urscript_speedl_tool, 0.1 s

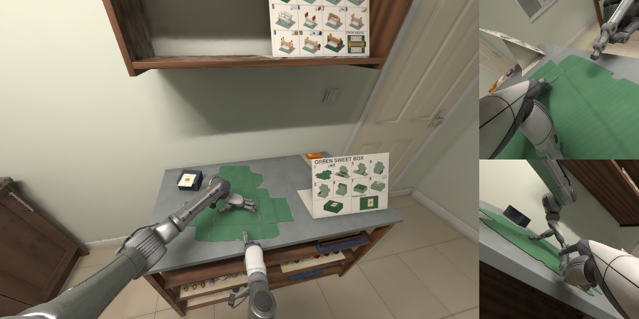R 38 707 323, -2 81 58, -3 -58 81, 0, tips 27 86 101, 31 121 130, 5 43 71, -11 41 63. L -15 722 510, 0 100 1, -100 0 -3, 104, tips 6 39 114, 25 -143 111, 6 -144 112, -12 -143 108. Base. Camera 716, 0 59 81, 100 0 0

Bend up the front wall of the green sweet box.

speedl(in_tool([-0.001, -0.001, -0.005, 0.00, 0.00, 0.00]), a=5) # right
rq_move(255) # right
set_thumb([0.000, 0.000, 0.000]) # right
set_index([0.000, 0.000, 0.000]) # right
set_middle([0.000, 0.000, 0.000]) # right
set_ring([0.000, 0.000, 0.000]) # right
speedl(in_tool([0.000, 0.000, 0.000, 0.00, 0.00, 0.00]), a=5) # left
rq_move(0) # left
set_thumb([0.000, 0.000, 0.000]) # left
set_index([0.000, 0.000, 0.000]) # left
set_middle([0.000, 0.000, 0.000]) # left
set_ring([0.000, 0.000, 0.000]) # left
set_base([0.000, 0.000, 0.00])
